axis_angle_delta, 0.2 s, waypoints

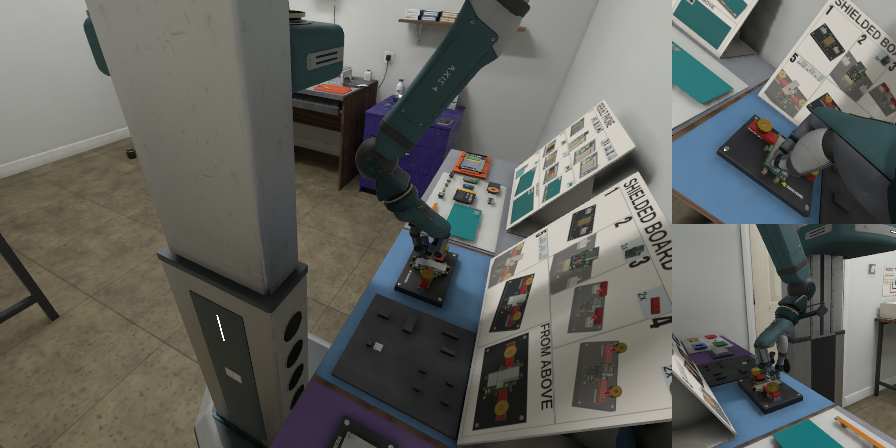R 134 -310 45, 12 -1 -99, 1 -100 1, 0, tips 15 40 125, 17 51 125, 7 44 70. Base. Camera -417 -370 483, 73 36 -58, 47 -88 4

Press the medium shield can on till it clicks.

position: 0.0 0.0 -0.2; thumb: 0.0 0.6 -0.2; index: 0.1 -0.5 -0.2; middle: 0.0 0.0 -0.1
base: 0.0 0.0 0.0
